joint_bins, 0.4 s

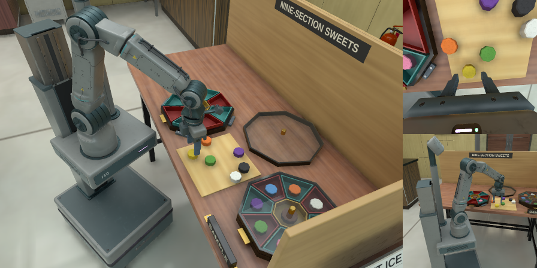R joints -11 10 12 113 -2 57 -40, 447 157 62, 0 1 -100, 90 -43 0, 53. Torso joints 325. Base. Camera 914 -368 790, -46 56 -69, 75 66 3

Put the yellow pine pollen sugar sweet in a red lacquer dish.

129 128 127 128 128 128 126 124 128 128 128 128
